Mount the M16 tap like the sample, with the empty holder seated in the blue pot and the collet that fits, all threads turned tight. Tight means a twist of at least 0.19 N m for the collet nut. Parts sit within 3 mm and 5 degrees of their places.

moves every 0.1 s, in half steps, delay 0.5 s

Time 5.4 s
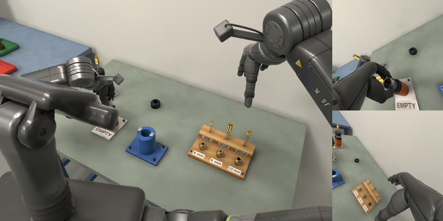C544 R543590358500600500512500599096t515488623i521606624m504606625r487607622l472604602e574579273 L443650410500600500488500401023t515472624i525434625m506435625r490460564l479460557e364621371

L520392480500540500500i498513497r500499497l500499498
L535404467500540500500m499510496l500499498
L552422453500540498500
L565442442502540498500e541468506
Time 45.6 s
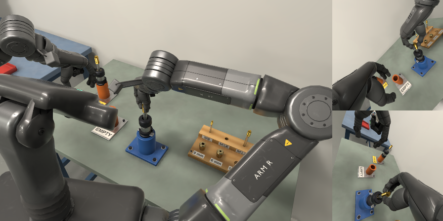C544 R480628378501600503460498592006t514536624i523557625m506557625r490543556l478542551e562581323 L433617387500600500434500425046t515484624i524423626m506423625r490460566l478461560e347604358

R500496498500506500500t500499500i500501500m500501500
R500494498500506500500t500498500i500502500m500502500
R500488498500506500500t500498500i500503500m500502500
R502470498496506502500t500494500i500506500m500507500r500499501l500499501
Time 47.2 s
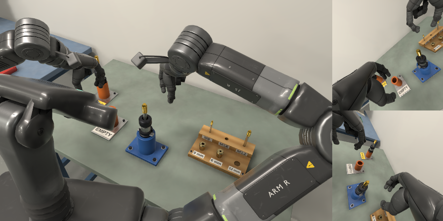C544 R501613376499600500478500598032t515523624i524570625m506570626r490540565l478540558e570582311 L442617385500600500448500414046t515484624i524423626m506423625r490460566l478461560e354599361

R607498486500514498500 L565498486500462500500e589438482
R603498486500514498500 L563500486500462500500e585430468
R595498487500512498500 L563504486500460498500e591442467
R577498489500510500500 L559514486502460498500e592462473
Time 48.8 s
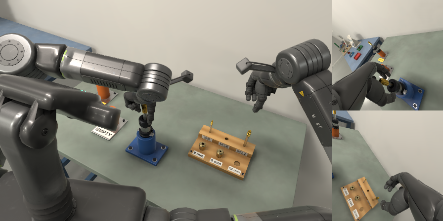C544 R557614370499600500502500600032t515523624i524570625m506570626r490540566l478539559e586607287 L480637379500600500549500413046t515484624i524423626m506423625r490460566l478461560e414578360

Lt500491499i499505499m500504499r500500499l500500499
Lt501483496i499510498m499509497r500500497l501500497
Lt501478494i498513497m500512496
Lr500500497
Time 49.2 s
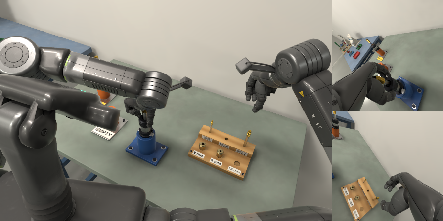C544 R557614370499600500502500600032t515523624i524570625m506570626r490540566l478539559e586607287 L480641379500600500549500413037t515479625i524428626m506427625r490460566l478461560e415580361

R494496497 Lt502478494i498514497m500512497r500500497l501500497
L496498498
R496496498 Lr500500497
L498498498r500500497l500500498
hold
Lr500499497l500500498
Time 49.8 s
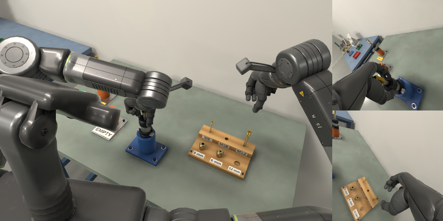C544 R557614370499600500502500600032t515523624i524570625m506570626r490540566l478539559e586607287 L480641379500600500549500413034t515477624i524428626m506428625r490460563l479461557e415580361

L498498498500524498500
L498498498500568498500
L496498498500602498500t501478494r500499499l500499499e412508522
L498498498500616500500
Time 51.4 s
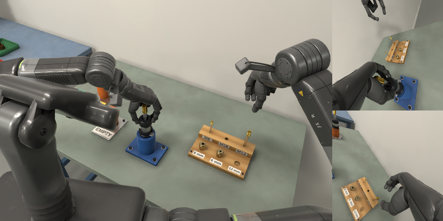C544 R557613370499600500502500600032t515523624i524570625m506570626r490540566l478539559e586607287 L480641379500600500403500476033t515478624i524429626m506429625r490457556l478459551e379601372

L498500496502622500500i498512497m500510497l500499500e614496493
L498500496500620500500t500489498i499506499m500505499e617458483
L498500496502620502500t500499500i500499500m500499500l500501500e614436471
L498498498502594502500t500501500l500501500e590446470
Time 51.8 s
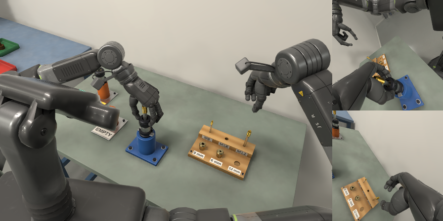C544 R557614370499600500502500600032t515523624i524570625m506570626r490540566l478539559e586607287 L480641379500600500413500549033t515478624i524429626m506429625r490457556l478459551e387615376

L498498498502550502500t500501500i500498500m500498500
L496498498502488502500t499501500i500497500m500497500e494490501
L494498501502430502500t499501500i500496500m500496500
L494498501502394502500t499503500i500495500m500495500r500501502l501501502e397494520
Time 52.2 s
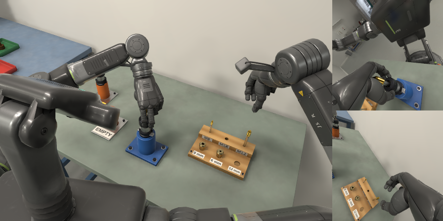C544 R557613370499600500502500600032t515523624i524570625m506570626r490540566l478539559e586607287 L480641379501600499477501597034t515479625i524430626m506429625r490457556l478458551e408614375

L494498499500382500500r500502506l501501505
L496498498500380500500t500502500r500501505l501501504e380476501
L498498498500380500500r500501503
L498498498502382500500t500499500r500502503l501501503e401444477
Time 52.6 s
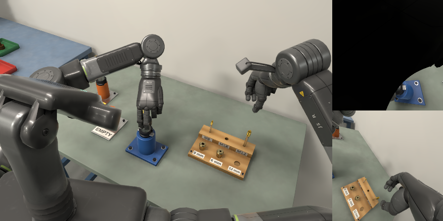C544 R557614370499600500502500600032t515523624i524570625m506570626r490540566l478539559e586607287 L481641379500600500497500600040t515482625i524427626m506427625r490457556l477459551e417608372

L498498498502386498500r500502504
L498496498502390498500e450408457
L498496498500398498500l500500502
L498496498502406498500r500499501e504386437
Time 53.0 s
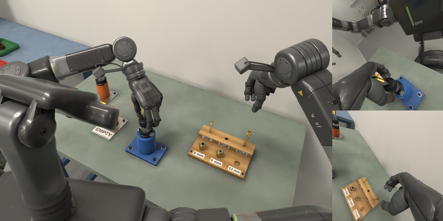C544 R557613370499600500502500600032t515523624i524570625m506570626r490540566l478539559e586607287 L480641379499600500427500568047t515484625i524423626m506422625r490459561l478460555e395606375

L498498498502408498500r500499501
L498498498502410498500e553384419
L498496498500408498500
L498496498500398500500e586424430
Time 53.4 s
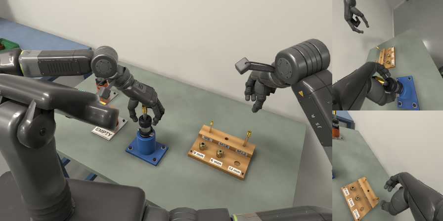C544 R557614370499600500502500600032t515523624i524570625m506570626r490540566l478539559e586607287 L480641379499600500400499498046t515484625i524422626m506422625r490461565l479461558e380593369

L498498500500390500500e585468466
L498498500502384500500e581510506
L498498500500382500500t500496500i500504500m500503500e585532526
L498498500500382500500t500494500i500506500m500505500e590550538
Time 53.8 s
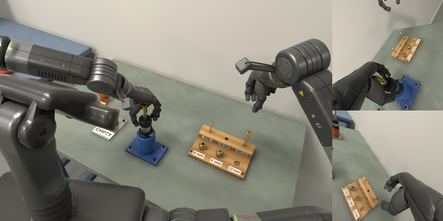C544 R557613370499600500502500600032t515523624i524570625m506570626r490540566l478539559e586607287 L480641379500600500421500439046t515483625i524422626m506422625r490460566l478461559e384570356

L500498496500392500500i500506500e582564543
L497500494500432502500t500500499i500506500m500505500e550556538
L496500496498486502500i500506500m500505500e509542533
L496500496498548500500t501494499i499503499m500502499e454546548
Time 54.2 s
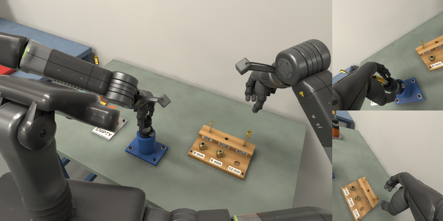C544 R557614370499600500502500600032t515523624i524570625m506570626r490540566l478539559e586607287 L480641379500600500475500403046t515483625i524422626m506422625r490460566l478461559e400562348

L496500496498594500500t501484497i499507498m500505498r500499498l501499498
L498500496498614500500t502476495i498511497m500509497r500500497
L498498496500620500500t501476494i498513497m500510497l501499497
L498498498500620500500m500510497r500500497
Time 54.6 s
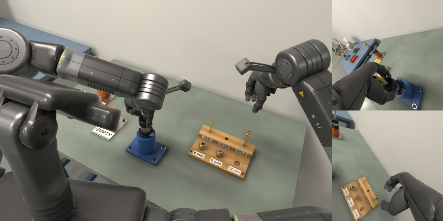C544 R557614370499600500502500600032t515523624i524570625m506570626r490540566l478539559e586607287 L480641379500600501543501410037t514480625i524429626m506427626r490460566l478461559e414572355

L498498498500620498500r500500497l500500498e408566527
L498498498500614498500l500500498
L498498498500606498500r500500497l500500498
L498498498500600498500e474570521
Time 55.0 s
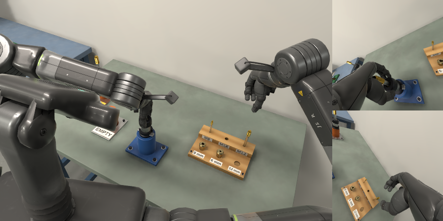C544 R557613370499600500502500600032t515523624i524570625m506570626r490540566l478539559e586607287 L480641379500600500483500402034t516478624i524429625m506429625r490460564l479460557e400580364

L498498498500598498500t501478494r500499497l500499498e496560518
L498498498500598498500
L498498498500602500500
L498498498500608500500i499513497r500499498l500499498e562556520
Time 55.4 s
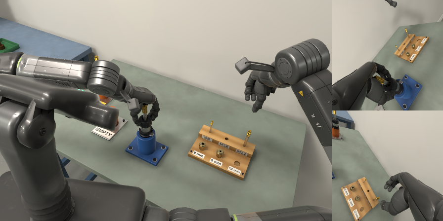C544 R557613370499600500502500600032t515523624i524570625m506570626r490540566l478539559e586607287 L480641379499600500417499444034t515478624i524429626m506429625r490460561l479460555e382592369

L498498498500614500500
L498498498500618498500
L498498498500620500500r500498499e616510499
L498498498500618500500t501483496i499510498m500508498r500499500e621490489
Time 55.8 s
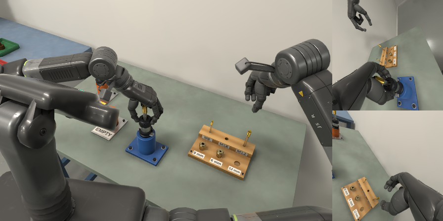C544 R557614370499600500502500600032t515523624i524570625m506570626r490540566l478539559e586607287 L480641379500600500400500500034t515478624i523429626m506429625r490459558l478459553e379605373

L498500496502612500500t500494499i499503499m500503499e613462479
L498500496502606500500t500501500i500499500m500499500r500501500e600440469
L498498496502578502500t500501500i500498500m500498500r500501500e571440467
L498498498502542502500t500501500i500497500m500497500
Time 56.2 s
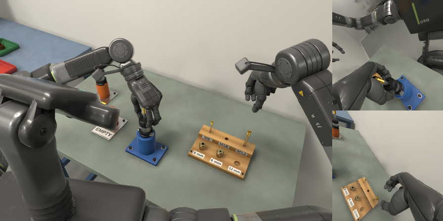C544 R557614370499600500502500600032t515523624i524570625m506570626r490540566l478539559e586607287 L480641379500600500436500576034t515478624i524429626m506429625r490458556l478458551e395615376

L496498500502488502500t499500500i500497500m500497500e494480497
L496498500502436502500t499503500i500494500m500495500r500501502l500501501
L494498501502404502500i500496500m500497500r500502503l500501503e405488517
L496498498500392500500r500501506l501503504
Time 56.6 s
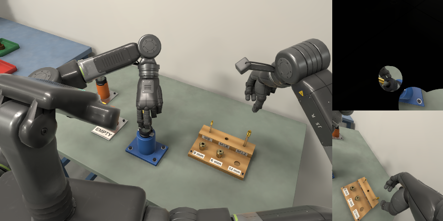C544 R557614370499600500502500600032t515523624i524570625m506570626r490540566l478539559e586607287 L480641379501600499505501600037t515481624i524429625m506429625r490458556l478458551e415609373

L496498498500390500500t500501500m501499500l501501505e388478504
L498496498500388498500r500500503
Re500500500 L498496498502388498500t500499500r500500502l500500502e402452481
L498498498502390498500r500500502l500500502
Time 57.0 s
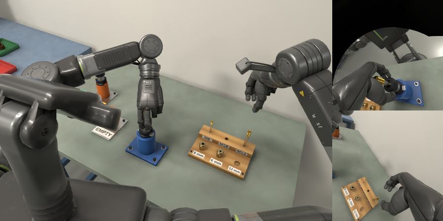C544 R557614370499600500502500600032t515523624i524570625m506570626r490540566l478539559e586607287 L480641379500600500488500599044t515483625i524424625m506424625r490459557l478459551e415603372

L498498498500390498500e439412453
L498498498500390498500r500500502l500500502
L498496498502392498500r500500502e504366415
L498496498502396498500e544354391
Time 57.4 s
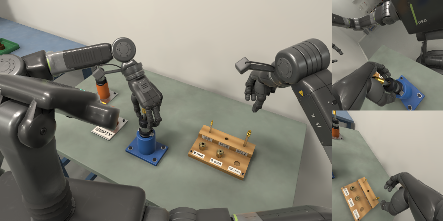C544 R557613370499600500502500600032t515523624i524570625m506570626r490540566l478539559e586607287 L480641379499600500424499565047t515484625i524423625m506423625r490460562l479460556e394600373

L498496496502400498500l501500501
L498498498502402500500e624372344
L496498500502400500500e636408345
L494496503502398500500e619452380
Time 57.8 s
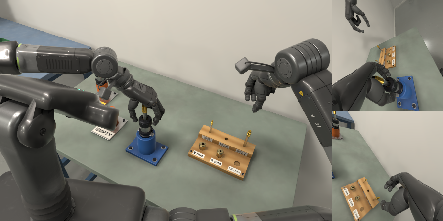C544 R557614370499600500502500600032t515523624i524570625m506570626r490540566l478539559e586607287 L480642379499600499400499495046t515484625i524423625m507422625r491460564l478461558e381583365

L494498501500396500500e586488436
L496498502500394500500e567508484
L498498502502392500500t500496500i499504500m500503500e556524521
L500498500502392500500t500495500i499505500m500505500e551538549
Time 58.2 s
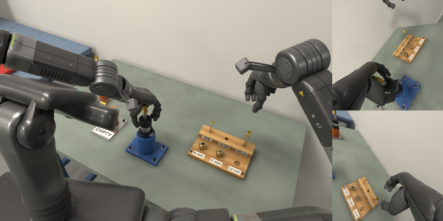C544 R557614370499600500502500600032t515523624i524570625m506570626r490540566l478539559e586607287 L480642378500600499427499432046t515484625i524423625m507422625r491460566l479461559e396556340

L500498498500400500500t500495500i500505500e546548560
L498498496500438502500t500495500i500505500m500505500e530534543
L498500496498474502500t501500500i500505500m500505500
Lt501498500i500501500m500501500
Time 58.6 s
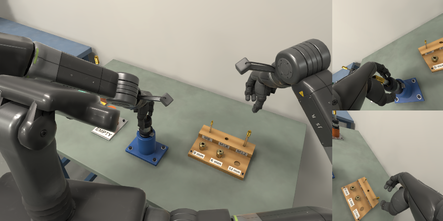C544 R557613370499600500502500600032t515523624i524570625m506570626r490540566l478539559e586607287 L480641379500600499490499400046t515483625i524423625m507422625r491460566l479461560e415550325

Lt502489498i499505499m499504499r500500499l500500499
L498498496500502500500t502480495i499508498m499507497r500500497l500500497
L498500498500530500500t502476493i498512497m499510496e467506529
L498500498500574500500t502478494r500500497e407522579
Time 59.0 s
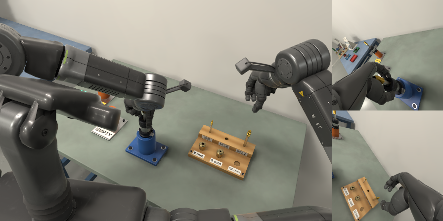C544 R557614370499600500502500600032t515523624i524570625m506570626r490540566l478539559e586607287 L480641379500600501544500410037t514479625i524428626m507427625r491460566l479461560e423557333

L496498500498606498500t501478494i498514497m500512497r500500497l501500498e366552615
L496498500500618498500l501499498
L498498500500618498500r499500497l501499498
L500498498500618500500t500477494m501510497r499500497l500500498
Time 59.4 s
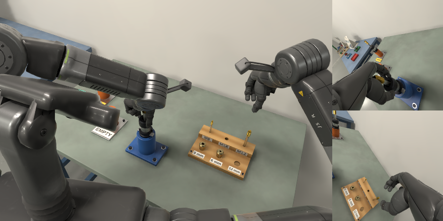C544 R557614370499600500502500600032t515523624i524570625m506570626r490540566l478539559e586607287 L480641379500600500543500410034t515477624i524428626m506428625r491460564l479461558e423558334

L498498498500610500500
L498498498500600498500r500499497l500500498e430570543
L498498498500590498500e453564535
L498498498500590498500
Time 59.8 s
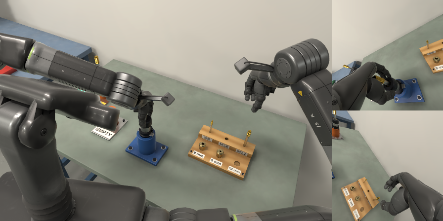C544 R556613370499600500502500600032t515523624i524570625m506570626r490540566l478539559e586607287 L480641379500600500474500404033t516477624i524429626m505429625r491460561l479460555e401565352

L498498498500592498500r500499499l500499499
L498498498500594500500e504592542
L498498498500600500500
L498498498502608500500r499498499l500499499e557574533
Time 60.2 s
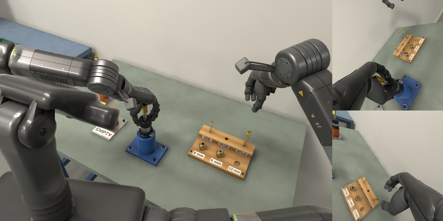C544 R557613370499600500502500600032t515523624i524570625m506570626r490540566l478539559e586607287 L480641379500600500416500446033t515478624i524429626m506429625r490460558l479460553e382579362

L498498498500614500500
L498498498500618500500e600542515
L498498496500620500500
L498498496502620498500t501482496i499509498m500508498e624508494
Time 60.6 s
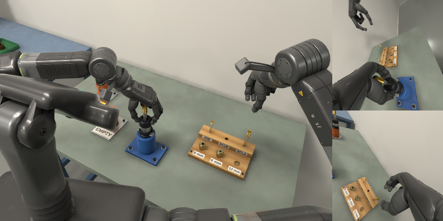C544 R557614370499600500502500600032t515523624i524570625m506570626r490540566l478539559e586607287 L480641379500600500400500506033t514478624i524429626m506429625r490459557l478459552e379596370

L498500496502620500500t500494499i500503499m500503499e621482479
L498498496502614502500t500501500i500499500m500499500e615460467
L498498496502578502500t500501500i500498500m500498500
L498498498502528502500t500501500i500497500m500497500
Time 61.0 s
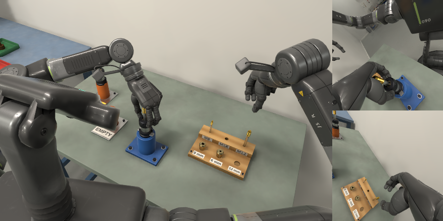C544 R557613370499600500502500600032t515523624i524570625m506570626r490540566l478539559e586607287 L480641379500600500434500575033t514478624i524429626m506429625r490457556l478458551e393608375

L496500500502464502500t499500500i500497500m500497500e468494505
L496500500502414502500t499504500i500494500m500495500r500501501l500501501
L494498501502386502500i500496500r500501502
L496498498500380500500t500502500r500502506l501502505
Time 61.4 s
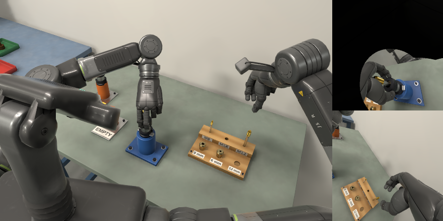C544 R557614370499600500502500600032t515523624i524570625m506570626r490540566l478539559e586607287 L480641379501600499507500600037t515480625i524429626m506429625r490457556l478458551e415607372

L498496498500378498500t501500500r500501504l501501503e382480501
L498496498500380498500r501502504l501501506
Re500502502 L498496498502382498500r500501505e409436472
L498498498502384498500l501501504
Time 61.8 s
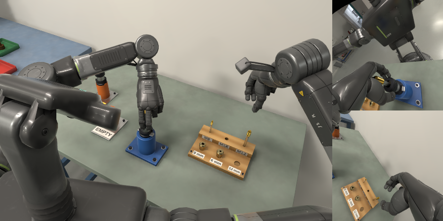C544 R557613370499600500502500600032t515523624i524570625m506570626r490540566l478539559e586607287 L480642379500600500477500597044t514483625i524424626m506424625r490458556l478459551e412605373

L498496498502392498500l500500502e459394446
L498498498500398498500r500500502
L498496498502404498500e523372420
L498498498502406498500
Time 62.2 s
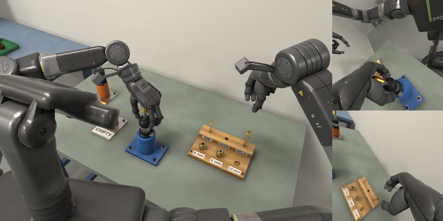C544 R557613370499600500502500600032t515523624i524570625m506570626r490540566l478539559e586607287 L480642379499600500413499549047t515484625i524423626m506422625r490460561l478460556e389601374

L498496498502408500500e580374390
L498498498500404500500
L496498498500398500500e607428400
L496498500502390500500e591472445
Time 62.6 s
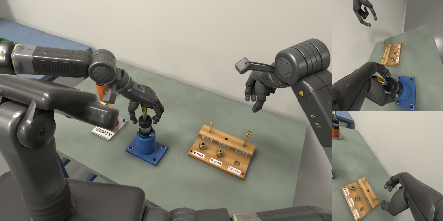C544 R557614370499600500502500600032t515523624i524570625m506570626r490540566l478539559e586607287 L480642379499600499403499478046t515484625i524423626m506422625r490460566l478461559e380582364

L498498502502384500500t500499500i500501500m500501500e576508495
L498498500502382500500t500494500i500505500m500505500e571534531
L498498498500382500500e571552552
L500498496500410500500t500494500i500506500m500505500e553552551
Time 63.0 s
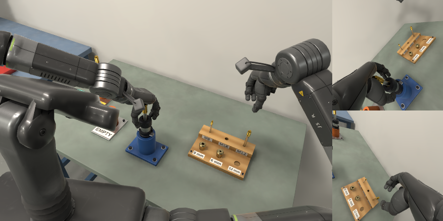C544 R557613370499600500502500600032t515523624i524570625m506570626r490540566l478539559e586607287 L480642378500600499436499423046t515484625i524423626m506422625r490460566l478460559e394558343

Lt501499500i500506500m500505500e524538538
L498500496498518502500i500506500m500505500e471534551
L496500498498572500500t501493498i499503499m500503499r500500499e422536564
L496500498498606498500t501483496i499506498m500506497r500500497l501500498
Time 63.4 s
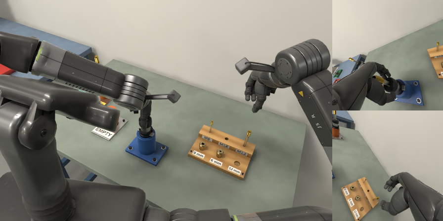C544 R557613370499600500502500600032t515523624i524570625m506570626r490540566l478539559e586607287 L480642379500600500510500401041t515481625i524425626m506425625r490460566l478460559e410557339

L498500496500618498500t501475493i498510497m500509496
L498498496500620500500t500475493i499511497m500510497r500500497l501500497e392550544
L498498498500618500500t500477494i499512497r500500497
L498498498500610498500r500500497l501500498
